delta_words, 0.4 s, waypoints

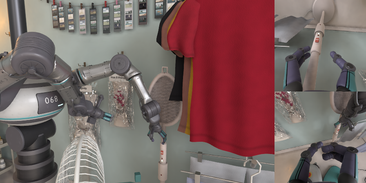R -115 232 731, 48 51 71, 83 0 -56, 0, tips 0 0 96, 8 8 72, -8 8 72. L 93 362 813, 21 93 30, -89 6 46, 39, tips 0 26 96, 8 -25 97, -8 -25 97. Camera 1025, 0 17 99, 100 0 0

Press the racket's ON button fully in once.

R right 0t500500500i500500500m500500500 L right 24 down 6 away 25 tipaway 0 close 7t500497500i500504500m500504500
